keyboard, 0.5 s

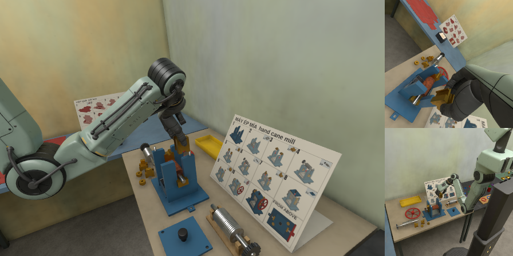R -71 285 602, 28 95 14, -43 0 90, 31, tips 20 30 149, 30 80 150, 8 80 150, -13 51 68. Base. Camera 553, -4 38 92, 99 10 0

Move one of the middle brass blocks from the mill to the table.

> d95 f34 s21 x15 ring -1 1 -1
